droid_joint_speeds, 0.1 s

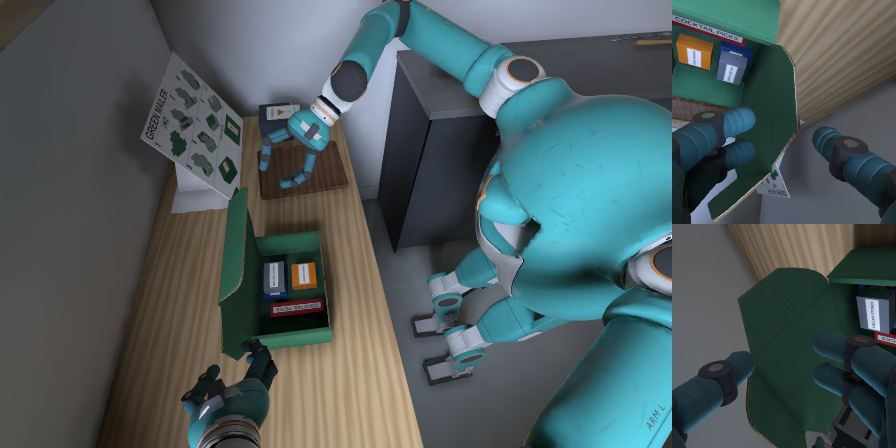R joints 106 80 -76 120 61 -49 -88, 593 -153 1040, 71 33 -63, -71 32 -63, 37, tips 0 -28 145, 12 27 147, -12 27 146. L joints 85 55 -30 57 103 -85 -143, 669 218 1020, 21 -69 -69, 94 33 -4, 37, tips 0 27 146, 12 -26 147, -12 -27 147. Torso joints 429. Base. Camera 532 352 1508, -8 -60 -80, -99 14 0

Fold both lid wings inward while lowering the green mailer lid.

[-0.33, 0.00, 0.40, -0.91, 2.03, 0.06, -1.65, 0.71, 0.000, 0.000, 0.000, 0.000, 0.000, 0.000, 0.000, 0.000, 0.000, 0.00, 0.00, 0.00, 0.00, 0.00, 0.00, 0.00, 0.71, 0.000, 0.000, 0.000, 0.000, 0.000, 0.000, 0.000, 0.000, 0.000, 0.001, 0.000, 0.000, 0.00]
